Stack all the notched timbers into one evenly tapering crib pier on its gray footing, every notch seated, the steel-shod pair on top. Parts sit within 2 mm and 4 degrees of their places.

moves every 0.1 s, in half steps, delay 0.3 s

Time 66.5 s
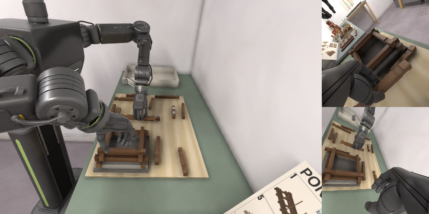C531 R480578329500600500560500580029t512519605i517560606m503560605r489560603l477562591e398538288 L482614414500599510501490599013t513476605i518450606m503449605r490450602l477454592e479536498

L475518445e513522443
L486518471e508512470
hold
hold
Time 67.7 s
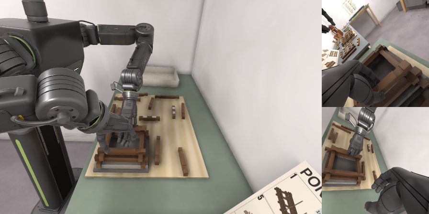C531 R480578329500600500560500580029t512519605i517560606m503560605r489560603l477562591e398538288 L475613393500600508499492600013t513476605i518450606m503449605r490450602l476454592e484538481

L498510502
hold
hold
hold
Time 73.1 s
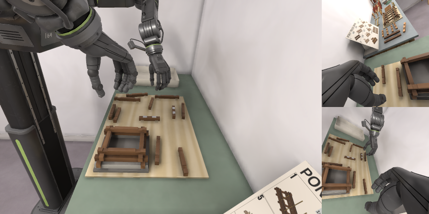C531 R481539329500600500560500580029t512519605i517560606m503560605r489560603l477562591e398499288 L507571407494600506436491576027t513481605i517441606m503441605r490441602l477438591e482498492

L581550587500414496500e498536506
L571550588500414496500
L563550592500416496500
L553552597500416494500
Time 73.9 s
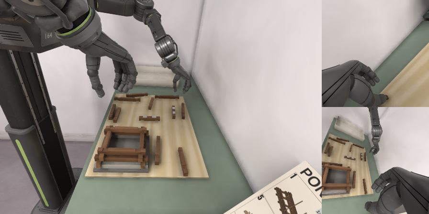C531 R481539329500600500560500580029t512519605i517560606m503560605r489560603l477562591e398499288 L533587434495600499400495492027t513481605i517441606m503441605r490441602l477438591e480511496

L506558614502416496500e492538504
L495558620502416496500e492532506
L487560623502416498500e494524504
L477560627504416498500e494518504
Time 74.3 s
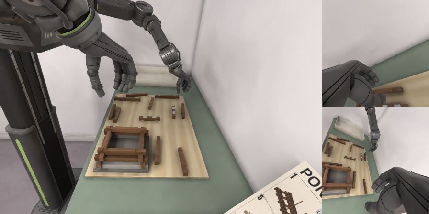C531 R481539329500600500560500580029t512519605i517560606m503560605r489560603l477562591e398499288 L537596452497600498415496447027t513481605i517441606m503441605r490441602l477438591e479517496

L471560631504416498500e494518504
L462562634504416498500e487526511
L454566636504416498500e481536517
L446568633504422498500e477544521
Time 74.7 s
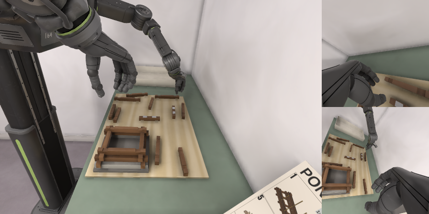C531 R481539329500600500560500580029t512519605i517560606m503560605r489560603l477562591e398499288 L534606472499600498449498414027t513481605i517441606m503441605r490441602l477438591e477520498

L445566623504428500500e477546517
L452562601502442500500
L462554576502458500500
L475536545502476500500
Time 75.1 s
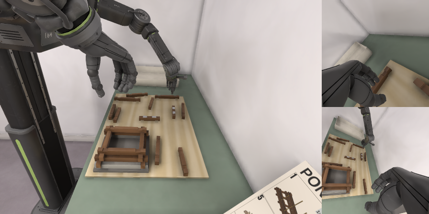C531 R481539329500600500560500580029t512519605i517560606m503560605r489560603l477562591e398499288 L527617493500600499492499400027t513481605i517441606m503441605r490441602l477438591e474526501

hold
hold
hold
L498500502
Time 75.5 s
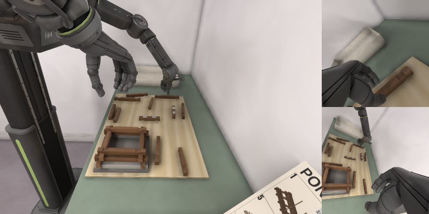C531 R481539329500600500560500580029t512519605i517560606m503560605r489560603l477562591e398499288 L522625503500600500510500401027t513481605i517441606m503441605r490441602l477438591e472531502

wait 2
L500516502500500498500t500493500i500506500m500505500r500506500l500505500
L502534500
L502540500498500498500i500506500m500505500r500506500l500505500
L500532500t500494500i500506500m500505500r500506500l500505500
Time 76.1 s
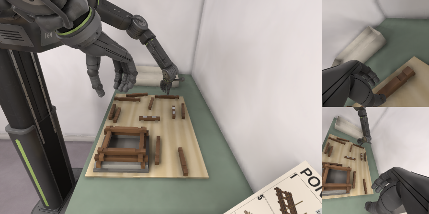C531 R481539329500600500560500580029t512519605i517560606m503560605r489560603l477562591e398499288 L522625503500600500511500401027t513480605i517441606m503441605r490441602l477438591e472532501

L498518500t500494500i500506500m500505500r500506500l500505500
Lt500499500i500502500m500505500r500506499l500505500
Lt500495499i500503499m500501500r500502499l500506500
L498498502t500493498i500504499r500502499l500506500
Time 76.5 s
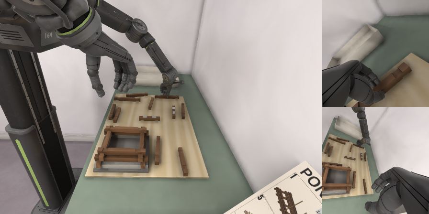C531 R481539329500600500560500580029t512519605i517560606m503560605r489560603l477562591e398499288 L523631503500600500511500401013t513474605i517448606m503447605r490448603l477445592e471536498

L498478502t500492498r500501500
L498454496500502500500m500500499r500501500
L500434466500512500500e511448527
L502426426500526500500e522438509
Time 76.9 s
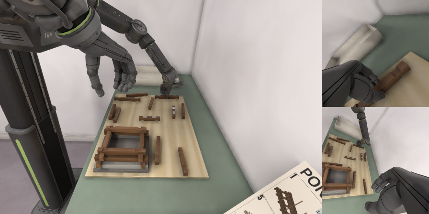C531 R481539329500600500560500580029t512519605i517560606m503560605r489560603l477562591e398499288 L523631503501600500511500401013t513474606i517449606m503449606r489450602l476452592e471536498

L502432390500540500500e531440484
L502442364500550500500e534452464
L497454350500556500500e531466454
L493462345500558502500e529476444
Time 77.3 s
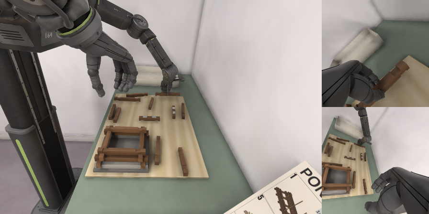C531 R481539330500600500560500580029t512519605i517560606m503560605r489560603l477562591e398499288 L523621496501600500502500400012t513474605i517448606m503448605r489450603l477454592e474527501

L487466343500560500500e530476434
L481470345500560500500e530470422
L475472344500560500500e527472417
L471474344500560500500e521480417
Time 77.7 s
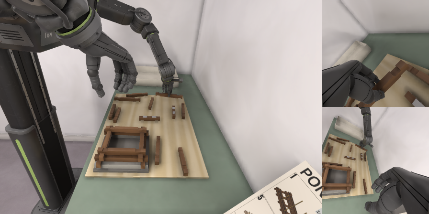C531 R481539329500600500560500580029t512519605i517560606m503560605r489560603l477562591e398499288 L523614472501600500471500404012t513474605i517448606m503448605r489450603l477454592e479522493

L465478346498560500500e517486417
L459480345498562502500
L454482349498562502500
L448482351498562500500e503494416
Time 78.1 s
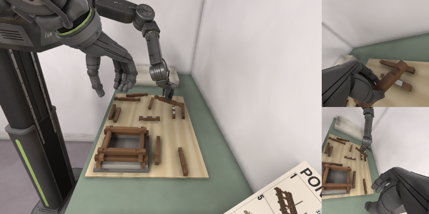C531 R481539329500600500560500580029t512519605i517560606m503560605r489560603l477562591e398499288 L520609446501600500441501419012t513474605i517448606m503448605r489450603l477454592e483518479

L442484350498562500500e497498412
L436488352498560500500e493498409
L430492354500560500500
L426496360500560500500e482528425
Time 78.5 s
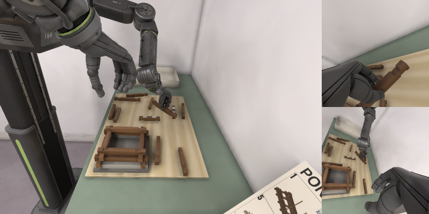C531 R481539329500600500560500580029t512519605i517560606m503560605r489560603l477562591e398499288 L513607421500600500417500445012t513474605i517448606m503448605r489450603l477454592e484517466

L425500366498558500500e477552443
L427506378498554500500e472568460
L437514402498544500500e470574468
L452522429498532500500e469566474
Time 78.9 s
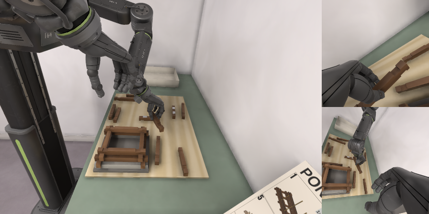C531 R481539329500600500560500580029t512519605i517560606m503560605r489560603l477562591e398499288 L502605397500600500403500476012t513474605i517448606m503448605r489450603l477454592e481520453

L470520458498518500500e479544487
Le486528493
hold
hold
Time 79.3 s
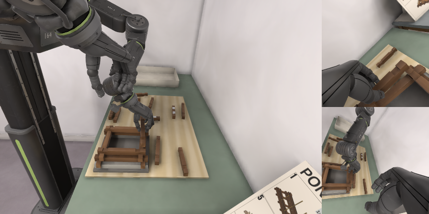C531 R481539329500600500560500580029t512519605i517560606m503560605r489560603l477562591e398499288 L492608380500600500400500500012t513474605i517448606m503448605r489450603l477454592e477530448

hold
L498498504
L496500504
L496504504500502498500t498494498i500505498r500502499
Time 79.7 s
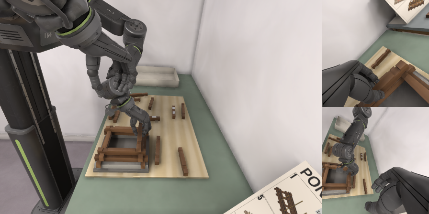C531 R481539329500600500560500580029t512519605i517560606m503560605r489560603l477562591e398499288 L491609379500600499400500502012t513474605i517448606m503448605r489450603l477454592e476532448

L494510504e494518504
L496514504e490526505
L498518504e488530507
L498518504e488528507
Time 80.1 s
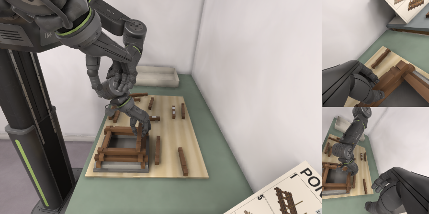C531 R481539329500600500560500580029t512519605i517560606m503560605r489560603l477562591e398499288 L491610379500600499400500503013t512474605i517449606m503448605r489450603l477454592e476533448

L498514504e490522505
hold
hold
Lt500493498i500503499
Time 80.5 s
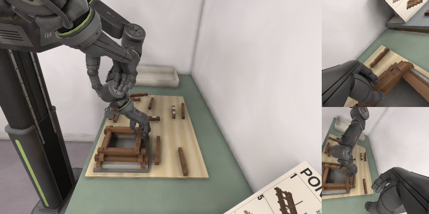C531 R481539329500600500560500580029t512519605i517560606m503560605r489560603l477562591e398499288 L491612379500600499400500503012t512474605i518449606m503448605r489450602l477454592e474537449

hold
hold
L498494504
L498488502e500506506
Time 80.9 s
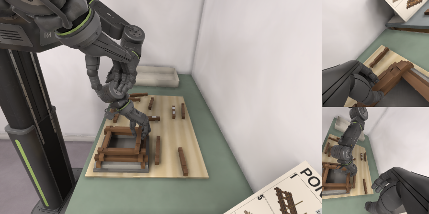C531 R481539329500600500560500580029t512519605i517560606m503560605r489560603l477562591e398499288 L491613379500600499400500503013t512474605i518449606m503448605r489450602l477454592e474538450

L500488502500496502500e496512506
L500494502500492506500e492518502
L500502502t501493499r501501500
L498512502e486524499
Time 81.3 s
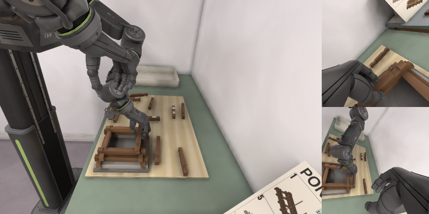C531 R481539329500600500560500580029t512519605i517560606m503560605r489560603l477562591e398499288 L491612379500600499400500502013t512474605i518449606m503448605r489450602l477454592e474538450

L498514502500498500500e484526499
L498514502e484526499
Le488518499
hold
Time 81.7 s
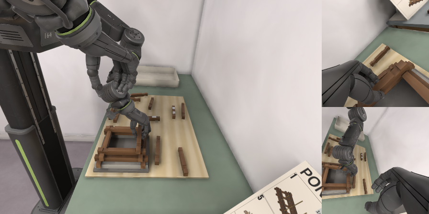C531 R481539329500600500560500580029t512519605i517560606m503560605r489560603l477562591e398499288 L491613379498600500400498499012t513474605i518449606m503448605r490450603l477454592e472542451

hold
hold
L498504502t501495499i500503500
Lt500498500i500501500r500501500e496508500
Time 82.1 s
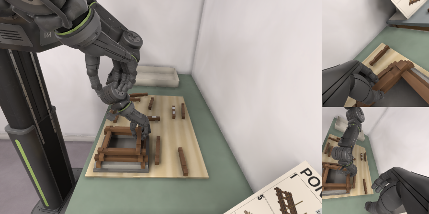C531 R481539329500600500560500580029t512519605i517560606m503560605r489560603l477562591e398499288 L491614379498600500400498499012t513474605i518449606m503448605r490450603l477454591e471544451

L498502502500500500500t500501500i500499500m500499500r500499500l500499500
Lt500501500m500498500r500498500l500498500
Lt500502500i500498500m500497500r500497500l500497500
Lt500502500i500497500m500497500r500497500
L498498502t500506499i500494499m500494500r500493500l500494500
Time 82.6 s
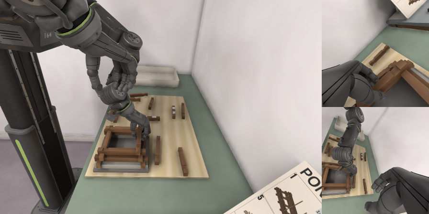C531 R481539329500600500560500580029t512519605i517560606m503560605r489560603l477562591e398499288 L491614379498600500400498499015t513476606i518448606m503448605r490449603l477453591e470545451

L496490504t500506499i500493499m500494500r500492499l500489500e508486496
L496468508500502500500t500504499i500495500m500496500r500494499l500491501e526456497
L493446520500508502500t500500499i500499500m500500501r500499500l500493500e544424506
L485438557500524504500t500499500m500501500r499500500e560398545
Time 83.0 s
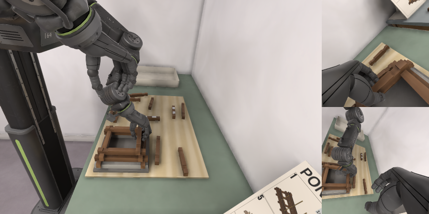C531 R481539329500600500560500580029t512519605i517560606m503560605r489560603l477562591e398499288 L491614379498600500400498499025t512480605i518443605m503442605r490442603l477446591e471544451

L472444601502540506500i500501500l500498500e559402595
L462464640504554508500e548412639
L455482660503562510500m500499500e525438666
L453496666505566512500
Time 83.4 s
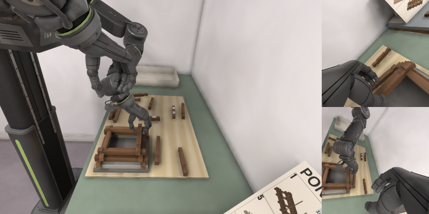C531 R481539329500600500560500580029t512519605i517560606m503560605r489560603l477562591e398499288 L489606385497600500401497510026t512481605i518441605m503441605r489440602l477439592e479531457

L451506665505568514500
L451514663507568514500e460472678
L449518661507568512500e431492684
L451524661507568510500e408502681
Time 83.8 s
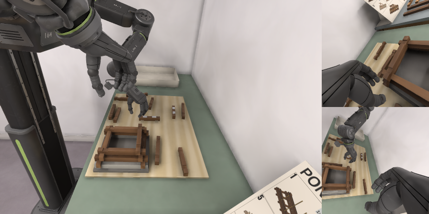C531 R481539329500600500560500580029t512519605i517560606m503560605r489560603l477562591e398499288 L482604411493600504410492544027t512481605i518441605m503441605r489440602l477439592e481522484

L451528663508568508500e393500664
R496498504500500500500 L451532663508566506500e384494646
L451534661506566504500e385484622
L453540658506566502500e392478600
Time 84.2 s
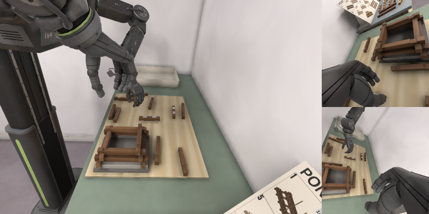C531 R481539329500600500560500580029t512519605i517560606m503560605r489560603l477562591e398499288 L474608437489599512434484573027t512481605i518441605m503441605r489440602l477439592e468521514

L455542650502564502500e408472577
L465536620498552500500e431476552
R500498500 L473528589492538498500
L480522563490526497500
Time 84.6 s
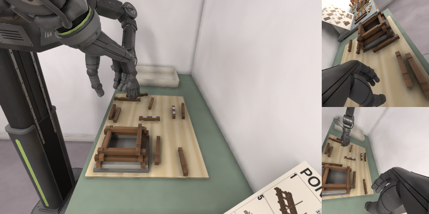C531 R480539329500600500560500580029t512519605i517560606m503560605r489560603l477562591e398499288 L467614463492598519465480592027t512481605i518441605m503441605r489440602l477439592e450518532

L483520551490522497500e504476502
L485520549490520497500e502482502
L487522549488518497500e479502511
L487530549482518497500
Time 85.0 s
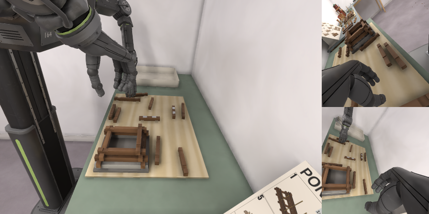C531 R481539329500600500560500580029t512519605i517560606m503560605r489560603l477562591e398499288 L463618476496599514483485597027t512481605i518441605m503441605r489440602l477439592e445514536

L485536549476518497500
L490528537478514497500
hold
L500504508
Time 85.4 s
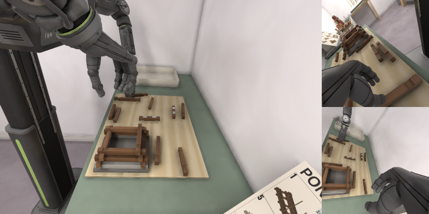C531 R481539329500600500560500580029t512519605i517560606m503560605r489560603l477562591e398499288 L461623483498600506493493600027t512481605i518441605m503441605r489440602l477439592e439517538

hold
hold
hold
L496516500t500495500i500504500m500504500r501505500l500504500
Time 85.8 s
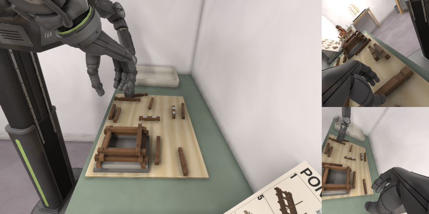C531 R481539329500600500560500580029t512519605i517560606m503560605r489560603l477562591e398499288 L460625486500600500496500600027t512481605i518441605m503441605r489440602l477439592e435520539

L496530498498500498500t500494500i500505500m500505500l500505500
L498536498t500494500i500505500m500505500r500505500l500505500
L498530498t500495500i500505500m500505500r500505500l500506500
L498520500t500495500i500505500m500505500r500505500l500506500
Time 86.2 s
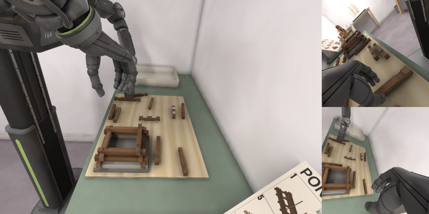C531 R481539329500600500560500580029t512519605i517560606m503560605r489560603l477562591e398499288 L460627486500600500496500600020t513477605i518444605m503444605r490444602l477442592e436521539

Lt500495500i500505500m500505500r500505500l500506500
Lt500498499i500502500m501500500r500506500l500505500
L498498500t501495498i500502499m500500499r500501500
L499480490500504500500r500501499
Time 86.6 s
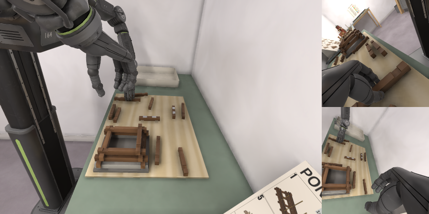C531 R481539329500600500560500580029t512519605i517560606m503560605r489560603l477562591e398499288 L460631486500600499496501600013t512474605i518449606m503448606r490449602l476449592e436524538

L499460474500512500500r500502499
L499440440500526500500t500495499r500501500
L499430406500540500500
L499430378500552500500e566492468
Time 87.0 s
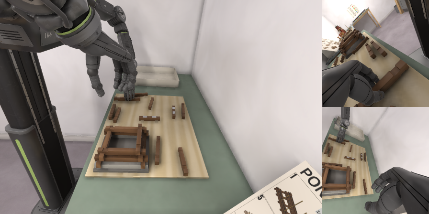C531 R481539329500600500560500580029t512519605i517560606m503560605r489560603l477562591e398499288 L460629484500600499499501600013t513474605i518448606m503448605r489450602l476452592e437523538

L500436360500560500500e587502449
L500446352500566500500e606512424
L501452346500568500500
L499458344500568500500
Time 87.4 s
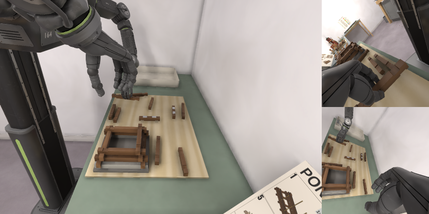C531 R481539329500600500560500580029t512519605i517560606m503560605r489560603l477562591e398499288 L460618467500600499524501597013t513474605i518448606m503448605r489450603l476452592e446520534

L497462342500568500500t499496499r500502499
L497466340500568500500e605518346
L497470338500570500500e592518331
L497472338500570500500e574518318
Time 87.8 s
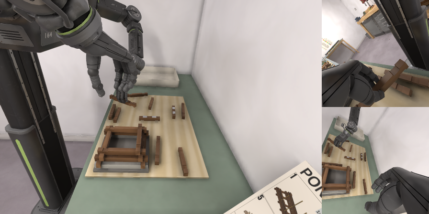C531 R481539329500600500560500580029t512519605i517560606m503560605r489560603l477562591e398499288 L461611441500600500559500581013t513474605i518448606m503448605r489450603l476452592e465523516

L495476337498570500500e553522311
L495480337498570500500e531524305
L495486337498570500500e507524300
L497492344498568500500
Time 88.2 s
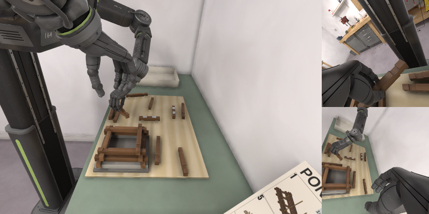C531 R481539329500600500560500580029t512519605i517560606m503560605r489560603l477562591e398499288 L461607415500600500586500551013t513474605i518448606m503448605r489450602l476452592e479526488

L496500354498564500500e459540311
L495512382498552500500e443550345
L493522411498538498500e439550380
L495520452498522498500e456532425
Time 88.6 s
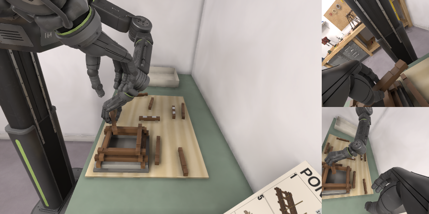C531 R481539329500600500560500580029t512519605i517560606m503560605r489560603l477562591e398499288 L462606389499600500599501515013t513474605i518448606m503448605r489450602l476452592e479531456

hold
hold
hold
L498500502
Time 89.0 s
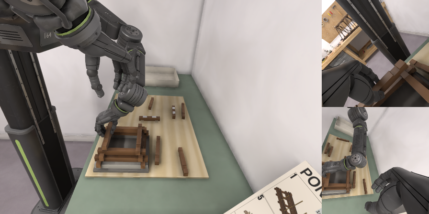C531 R481539329500600500560500580029t512519605i517560606m503560605r489560603l477562591e398499288 L461609377499600500600501498013t513474605i518448606m503448605r489450602l476452592e471537441

hold
hold
L498504504500502500500
L500510506500504502500
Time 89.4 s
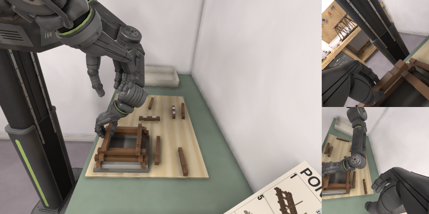C531 R481539329500600500560500580029t512519605i517560606m503560605r489560603l477562591e398499288 L461609377499600500600500497013t513474605i518448606m503448605r489450602l476452592e471537440

L500516508
L500518506
L498518504
L498514502
